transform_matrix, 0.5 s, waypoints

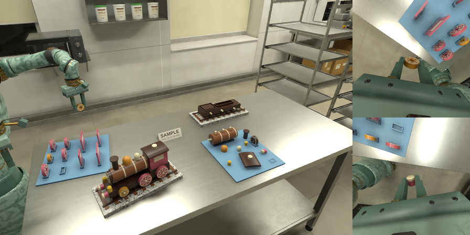R 499 -310 179, 0 0 -100, 76 -65 0, 20. L 577 105 179, 0 0 -100, -65 -76 0, 37. Base. Camera 1129 -881 719, -5 85 -52, 100 5 -1
right matrix: 0.649 0.761 0.002 0.499 0.761 -0.649 -0.003 -0.310 0.000 0.003 -1.000 0.179; gripper: 0.020
left matrix: 0.762 -0.648 -0.002 0.577 -0.648 -0.762 -0.002 0.105 0.000 0.003 -1.000 0.179; gripper: 0.037
base: 0.000 0.000 0.000

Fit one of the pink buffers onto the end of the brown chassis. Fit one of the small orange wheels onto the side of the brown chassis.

right matrix: 0.642 0.767 0.000 0.500 0.767 -0.642 0.001 -0.311 0.001 -0.001 -1.000 0.179; gripper: 0.016
left matrix: 0.758 -0.652 -0.002 0.577 -0.652 -0.758 0.005 0.104 -0.005 -0.002 -1.000 0.179; gripper: 0.032
base: 0.019 0.107 -0.117
